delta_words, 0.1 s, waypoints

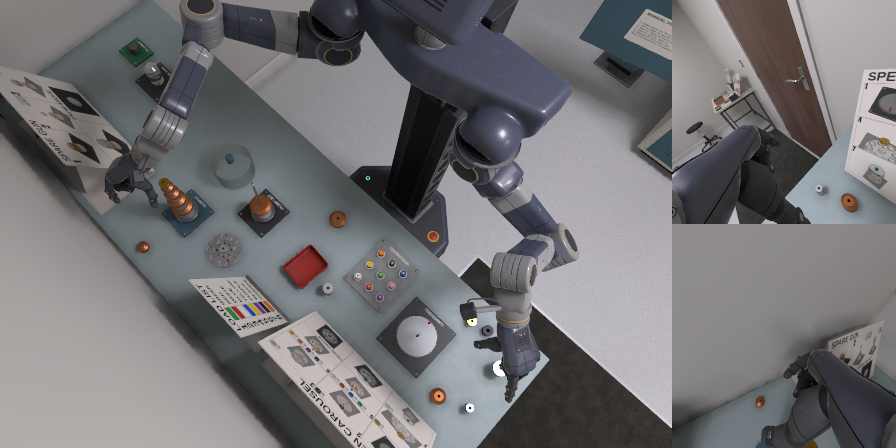R -451 1024 417, -3 94 -35, -99 1 11, 48, tips 15 4 125, 15 89 126, 6 43 74, -10 41 66, -21 39 59. L 320 1043 52, -15 95 -27, -39 19 90, 72, tips 15 12 123, 15 -105 124, 6 -44 74, -10 -40 66, -21 -39 60. Base. Camera 1300, 0 94 33, 100 0 0

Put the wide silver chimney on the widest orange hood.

R left 1 down 1 tipaway 0 open 1t500500500i500500500m500500500r500501499l501501499 L right 47 down 15 away 6 tipnear 3 ccw 11 tipleft 1t500500500i500500500m500500501r500500500l500500500 B501500500
